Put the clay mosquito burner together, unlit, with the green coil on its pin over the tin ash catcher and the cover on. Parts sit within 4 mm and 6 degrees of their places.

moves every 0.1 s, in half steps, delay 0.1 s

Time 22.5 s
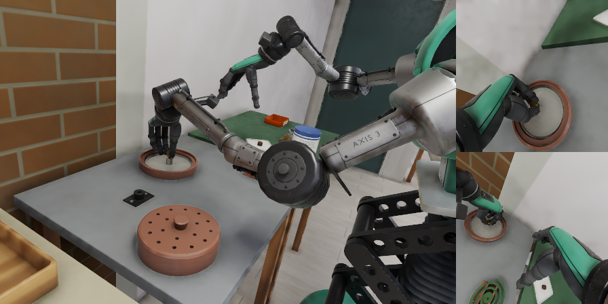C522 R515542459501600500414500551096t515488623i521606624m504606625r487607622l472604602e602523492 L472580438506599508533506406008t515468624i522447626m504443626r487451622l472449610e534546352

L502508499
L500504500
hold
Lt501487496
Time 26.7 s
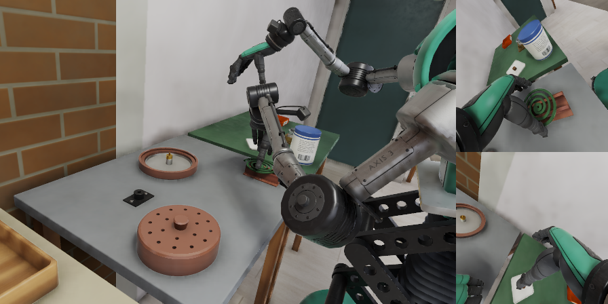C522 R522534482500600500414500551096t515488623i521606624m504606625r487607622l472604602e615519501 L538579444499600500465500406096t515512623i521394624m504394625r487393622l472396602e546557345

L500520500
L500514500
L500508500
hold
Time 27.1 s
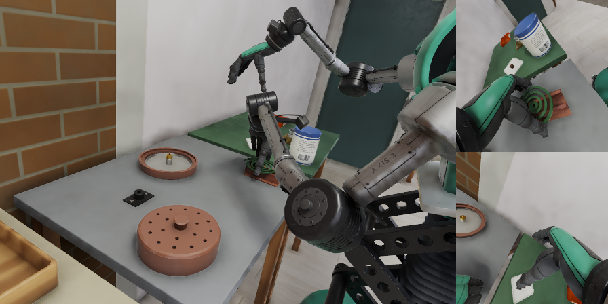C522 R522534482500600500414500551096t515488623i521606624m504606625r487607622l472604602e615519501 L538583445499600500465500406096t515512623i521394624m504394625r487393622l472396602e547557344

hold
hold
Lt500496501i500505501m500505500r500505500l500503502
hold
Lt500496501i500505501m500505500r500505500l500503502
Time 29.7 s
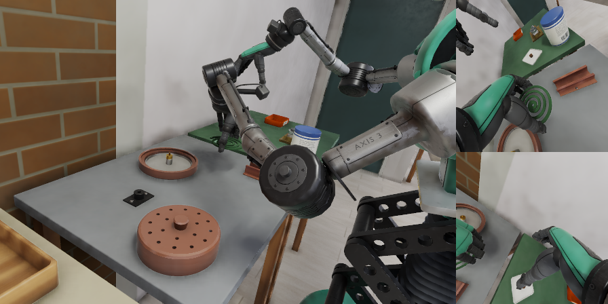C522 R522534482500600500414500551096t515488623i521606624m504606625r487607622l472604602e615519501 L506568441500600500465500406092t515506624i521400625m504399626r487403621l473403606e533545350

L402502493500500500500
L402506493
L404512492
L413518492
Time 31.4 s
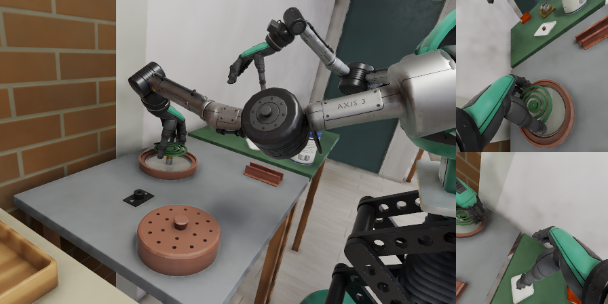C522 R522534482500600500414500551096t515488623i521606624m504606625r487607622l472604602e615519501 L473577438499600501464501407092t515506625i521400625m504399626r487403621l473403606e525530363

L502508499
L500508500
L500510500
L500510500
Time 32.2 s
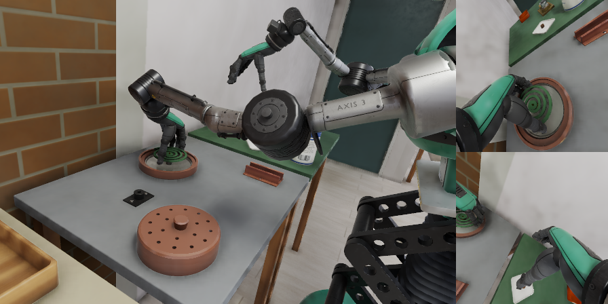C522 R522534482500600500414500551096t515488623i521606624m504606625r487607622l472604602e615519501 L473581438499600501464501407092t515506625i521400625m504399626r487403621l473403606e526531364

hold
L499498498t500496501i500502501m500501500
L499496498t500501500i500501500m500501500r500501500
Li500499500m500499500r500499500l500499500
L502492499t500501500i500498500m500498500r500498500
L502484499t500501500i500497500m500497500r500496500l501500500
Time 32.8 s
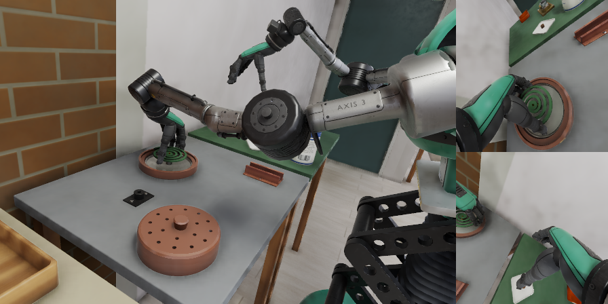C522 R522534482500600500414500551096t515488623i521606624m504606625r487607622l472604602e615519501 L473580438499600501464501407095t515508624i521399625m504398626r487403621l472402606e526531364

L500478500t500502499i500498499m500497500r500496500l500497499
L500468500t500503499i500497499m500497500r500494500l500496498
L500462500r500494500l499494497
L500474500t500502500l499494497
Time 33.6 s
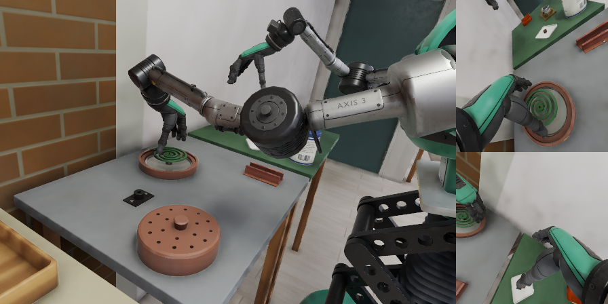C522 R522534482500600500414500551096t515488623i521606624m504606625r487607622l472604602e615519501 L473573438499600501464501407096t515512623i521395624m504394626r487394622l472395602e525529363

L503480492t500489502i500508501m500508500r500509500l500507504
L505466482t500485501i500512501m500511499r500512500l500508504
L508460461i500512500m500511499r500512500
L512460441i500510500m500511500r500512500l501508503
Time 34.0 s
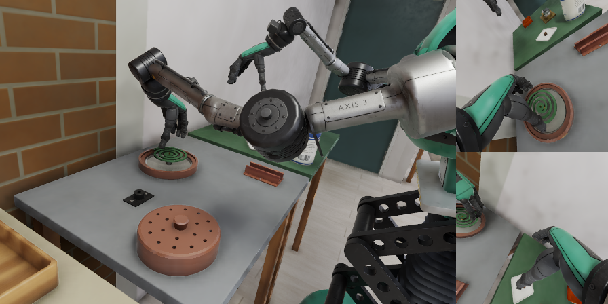C522 R522534482500600499414500551096t515488623i521606624m504606625r487607622l472604602e615519501 L474567434499600501464501407078t515499626i521407626m504405625r487405622l472403606e524531358

L517464422i500511500m500512501r500512500l500507503
L520470411t500499498i500510500m500512500r500511500l500511503
L520478405499500498500t500493500i500504500m500505500r500505500l500509501
L521484402t500495500i500504500m500505500r500503500l500505500
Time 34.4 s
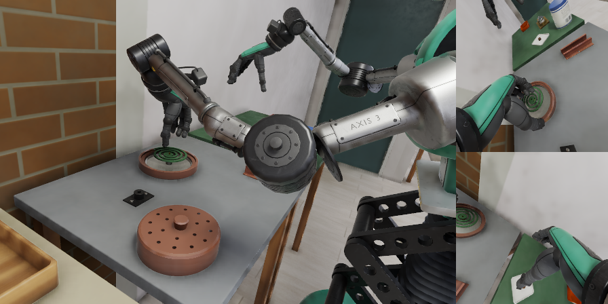C522 R522534482500600499414500551096t515488623i521606624m504606625r487607622l472604602e615519501 L478560416499600501464501407061t515494624i521418626m504418625r487418622l472415610e526537341

L521490402t500496500i500502500m500502500l500503500
L521494402497500499500t500497500
L521498402t500496500
L521500402t500496500i500503500m500502500
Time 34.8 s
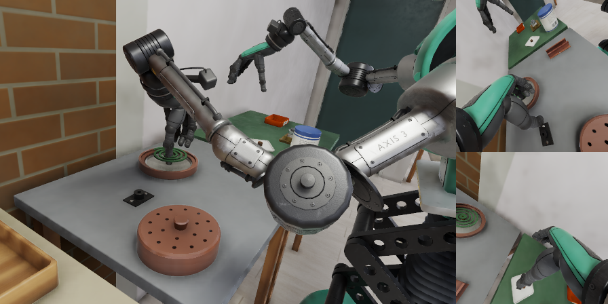C522 R522534482500600499414500551096t515488623i521606624m504606625r487607622l472604602e615519501 L483559395499600501465500406054t515489625i521420626m504420625r487419622l472418610e532539323

L521504402498502496500t500499500i500500499m500501500
L521508402t500499500
L520514405i500499500m500499500
L518518410
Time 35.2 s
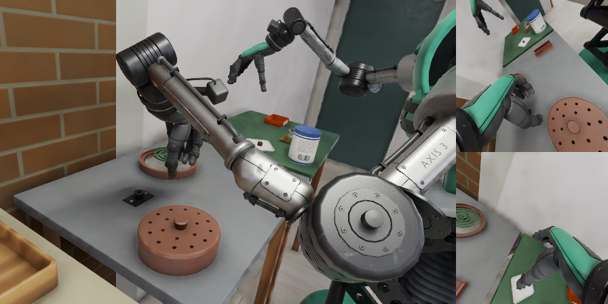C522 R522534482500600499414500551096t515488623i521606624m504606625r487607622l472604602e615519501 L488561374500600500464500407051t515487625i521420625m504421625r487419622l472418610e540538306

L515524423
L513528439
L509526463
L504522480
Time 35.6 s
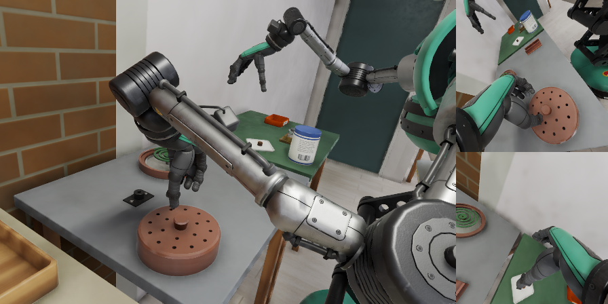C522 R522534482500600499414500551096t515488623i521606624m504606625r487607622l472604602e615519501 L491566360500600501464501407051t515487625i521421625m504420625r487419622l472418610e548538298

L500516491
L500508496
L501504497
hold
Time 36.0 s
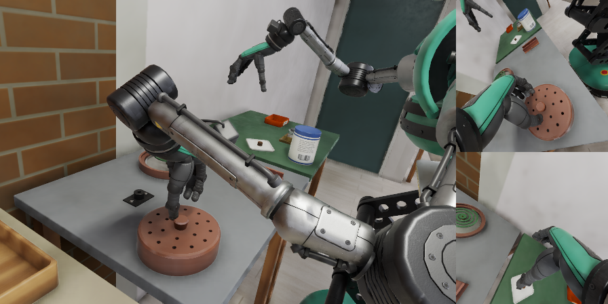C522 R522534482500600500414500551096t515488623i521606624m504606625r487607622l472604602e615519501 L491568359500600500464500407051t515487625i521421625m504420625r487419622l472418610e549538297

hold
hold
L500510500t500495500i500505500m500505500r500505500l500503500
L500524500501498502500
L500530500t500495500i500505500m500505500r500505500l500503500
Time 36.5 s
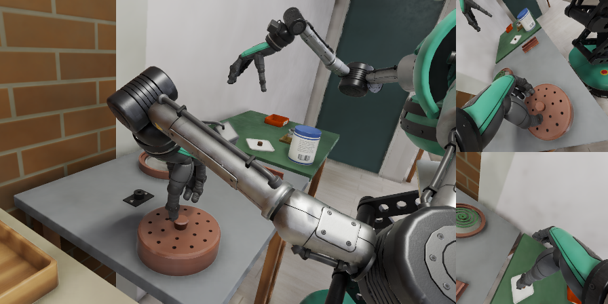C522 R522534482500600500414500551096t515488623i521606624m504606625r487607622l472604602e615519501 L491570359500600500465500406047t515485625i521423625m504422625r487422622l472419610e550539297

L500528500t500495500i500505500m500505500r500505500l500503500
L502524499i500505500m500505500r500505500l500503500
L502518499t500496500i500505500m500505500r500505500l500503500
L500510500t500496500i500505500m500505500r500505500l500503500
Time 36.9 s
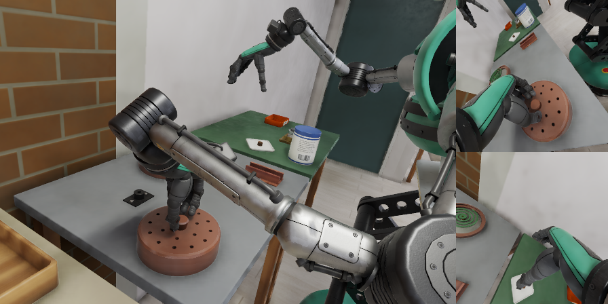C522 R522534482500600500414500551096t515488623i521606624m504606625r487607622l472604602e615519501 L491576359499600500465500406035t515479625i521429625m504429625r487428622l472423610e551541297

L500504500t500495500i500505500m500505500r500505500l500504500
Lt500495500i500505500m500505500r500505500
L500500500t500495500i500505500m500505500r500505500l500504500
Lt500495500i500505500m500505500r500505500l500504500
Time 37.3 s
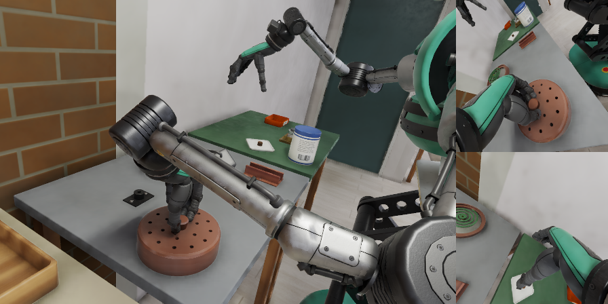C522 R522534482500600500414500551096t515488623i521606624m504606625r487607622l472604602e615519501 L491577359499600500465500406024t515474625i521435626m504435625r487434622l472427610e551541298

Lt499500500i500506500m500505500r500505500l500505500
Li500501500m500505500r500505500l500505500
Lt500493498i500504499m500501499r500506500l500507500
Lt501481495i499508497m500502498l500510500
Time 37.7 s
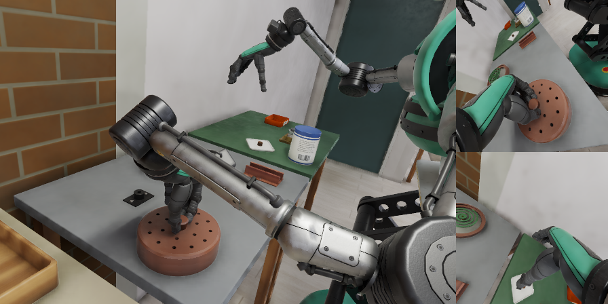C522 R522534482500600500414500551096t515488623i521606624m504606625r487607622l472604602e615519501 L491577359499600500465500406021t515475625i521438626m504439626r487440622l472433610e551541298

Lt503472490i499513495m500505497
hold
Lt503475491i499515495m500508497r500501500
L500496500t503475491
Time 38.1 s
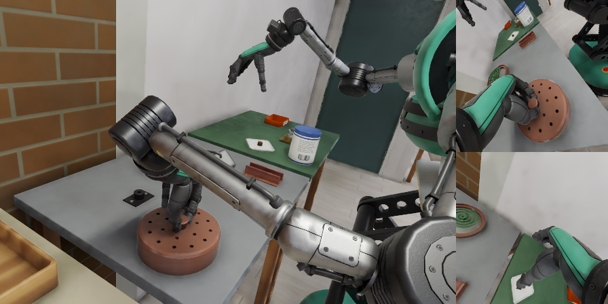C522 R522534482500600500414500551096t515488623i521606624m504606625r487607622l472604602e615519501 L491577359500600501465500406017t515470624i521438626m504438625r487444622l472442610e551541298

L500488500i499516494m501508497
L500478500t503474491i500517494
L500462504t503473490i500518493m501509496
L498450514
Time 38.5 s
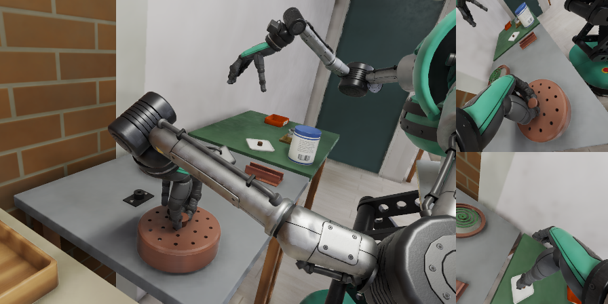C522 R522534482500600500414500551096t515488623i521606624m504606625r487607622l472604602e615519501 L491575359500600500465500406017t516470624i521438626m504438626r487444622l472442610e550540297

L493440536
L489438558
L484446576
L482456585
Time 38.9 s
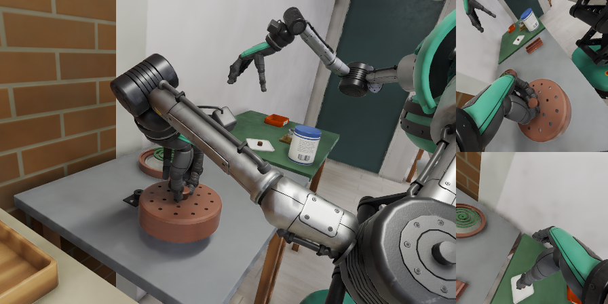C522 R522534482500600500414500551096t515488623i521606624m504606625r487607622l472604602e615519501 L489562368499600500465500406017t516470624i522438626m504438625r487444622l472442610e542538304

L480466591
L480472595
L479480598
L479484598
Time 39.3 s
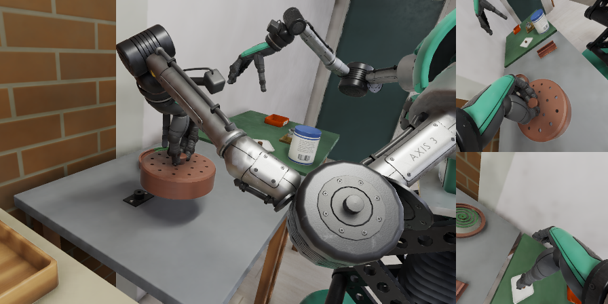C522 R522534482500600500414500551096t515488623i521606624m504606625r487607622l472604602e614519501 L484556388500600500465500406017t516470624i522438626m504438625r487444622l472442610e531537320

L479490598
L479494598
L479498598
L479502598
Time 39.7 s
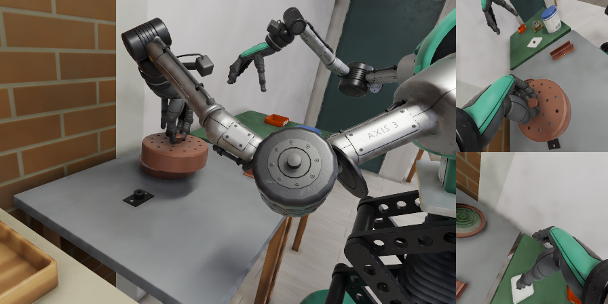C522 R522534482500600500414500551096t515488623i521606624m504606625r487607622l472604602e614519501 L479555409500600500465500406017t515470624i522438626m504438625r487444622l472442610e525534338

L479510598
L481516593
L484522580
L487526563502500499500
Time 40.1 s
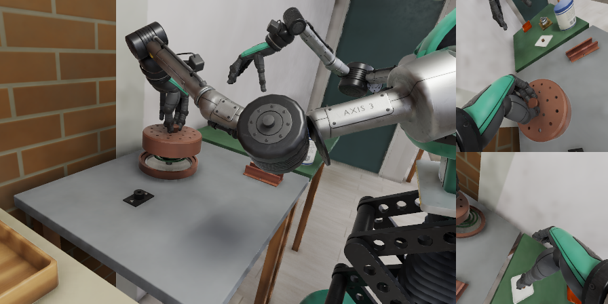C522 R522534482500600500414500551096t515488623i521606624m504606625r487607622l472604602e614519501 L474558430500600499464499407017t515470624i522438626m504438625r487444622l472442610e522528356

L492526539
L496520520
L499514507501500502500
L500508504
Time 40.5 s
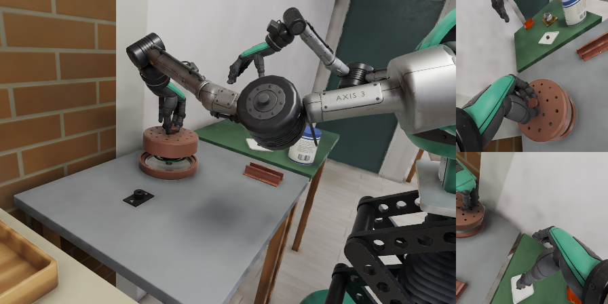C522 R522534482500600500414500551096t515488623i521606624m504606625r487607622l472604602e615519501 L472563437501600499464500407017t515470624i522438626m504438625r487444622l472442610e523526363

hold
hold
hold
hold
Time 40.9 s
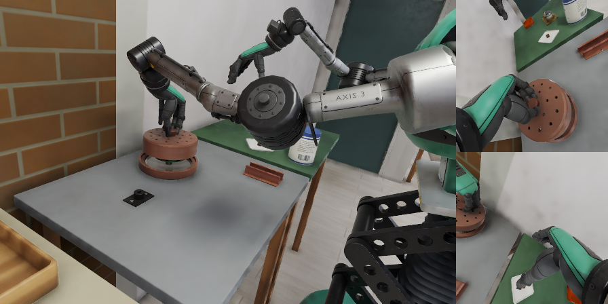C522 R522534482500600500414500551096t515488623i521606624m504606625r487607622l472604602e615519501 L472564438500600500464500407017t515470624i522438626m504438625r487444622l472442610e523526363

hold
L501506497504500500500
L500514496507500501500
L500520496
L501520497
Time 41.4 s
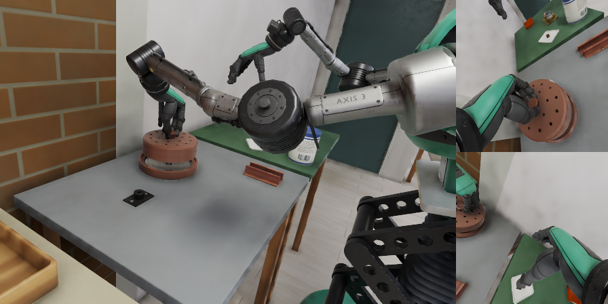C522 R522534482500600499414500551096t515488623i521606624m504606625r487607622l472604602e615519501 L472566437500600503464502407017t515470624i522438626m504438625r487444622l472442610e524528361

L502518499
L500514500
L500510500
L502508499
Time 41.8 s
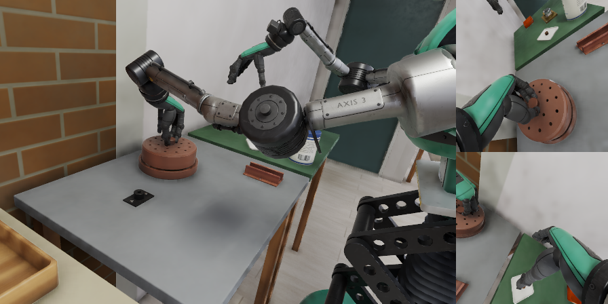C522 R522534482500600500414500551096t515488623i521606624m504606625r487607622l472604602e615519501 L472571437500600503464502407017t515470624i522438626m504438625r487444622l472442610e524529362

L502506499
L502504499
Lt504474491i498519493m501510496
hold
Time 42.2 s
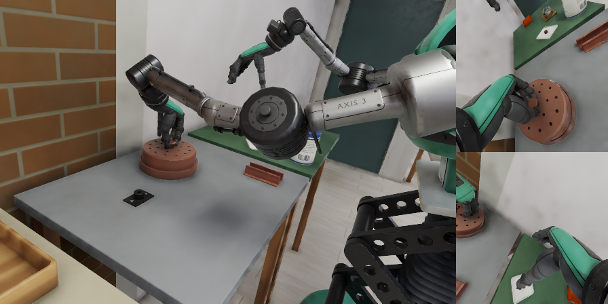C522 R522534482500600500414500551096t515488623i521606624m504606625r487607622l472604602e615519501 L472572437500600503464502407017t515470624i522438626m504438625r487444622l472442610e525529362

hold
L500500500t502487496i499510497m500505498
Lt500500499i501500500m499500500
L500498500t500501500i500499500m500499500r500499500l500499500
L500494500t500501500i500498500m500498500r500498500l500498500
L500484500t500501500i500498500m500498500r500497500l500497500
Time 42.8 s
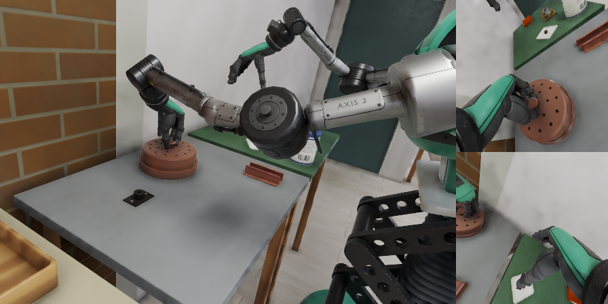C522 R522534482500600500414500551096t515488623i521606624m504606625r487607622l472604602e615520501 L472572437500600503464502407021t515472624i522436626m504437626r487444622l472441610e525529362

R500498500 L500474500t500502500i500497500m500497500r500496500l500496500
L502464499t500507499i500491499m500491499r500489500l500492500
L501458497t500512500i499487499m500487500r500485500l500486500
L506448493t500515500i499484499m500484500r500481500l500480500
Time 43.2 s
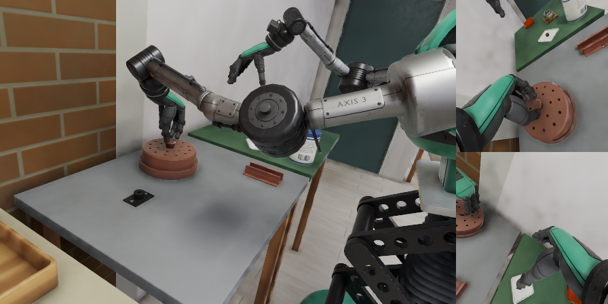C522 R522534482500600500414500551096t515488623i521606624m504606625r487607622l472604602e614519501 L472565437499600503464502407036t515479624i522428625m503428625r487433622l472433610e524528361

L516442486t500517500i499484500m500484500r500479500l498477499
L533448467t500517500i500484500m501483500r501483501l500480497
L548456451t500516500i500484500m501482499r501484500l501483495
L554466446t500515500i500483499m500482500r500483499l501486494
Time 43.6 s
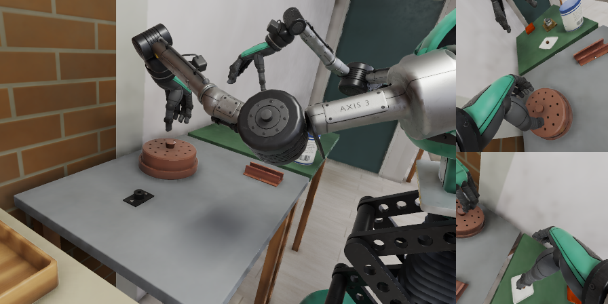C522 R522534482500600499414500551096t515488623i521606624m504606625r487607622l472604602e614519501 L479554431499600503464502407077t515499624i521407626m504407625r488410623l472406607e524532352

L552478451t500513499i500487499m500486500r500483499l500489495
L541486461l500494497
L530490470t500504499m500497500
L517496483
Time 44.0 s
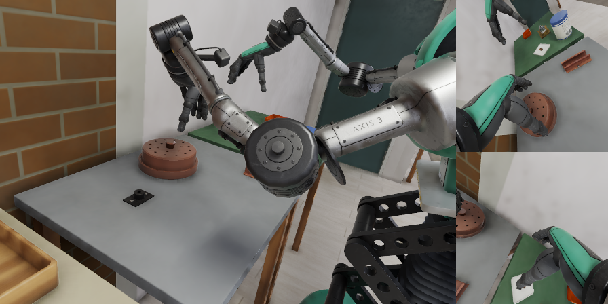C522 R522534482500600499414500551096t515488623i521606624m504606625r487607622l472604602e614519501 L488550422499600503465503407096t515512623i521395625m504394626r488394622l472396602e526537342

hold
hold
L500498500
hold
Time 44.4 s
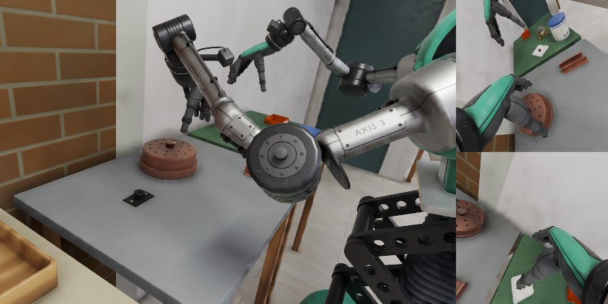C522 R522534482500600500414500551096t515488623i521606624m504606625r487607622l472604602e614519501 L488550422500600503464503407096t515512623i521396625m504394626r488394622l472396602e527537342

hold
hold
hold
hold
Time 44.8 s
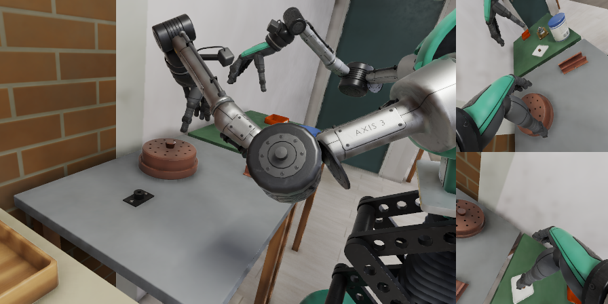C522 R522534482500600500414500551096t515488623i521606624m504606625r487607622l472604602e614519501 L488550422500600503464503407096t515512623i521396625m504394626r488394622l472396602e527537342

hold
hold
hold
hold
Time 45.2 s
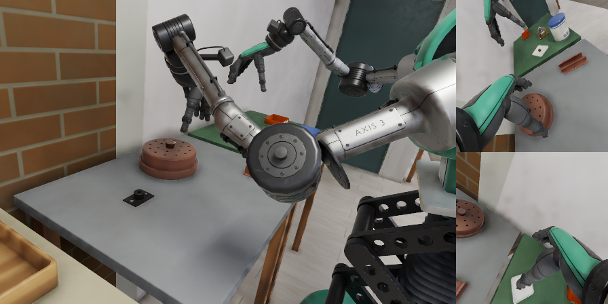C522 R522534482500600500414500551096t515488623i521606624m504606625r487607622l472604602e614519501 L488550422500600503464503407096t515512623i521396625m504394626r488394622l472396602e527537342

done
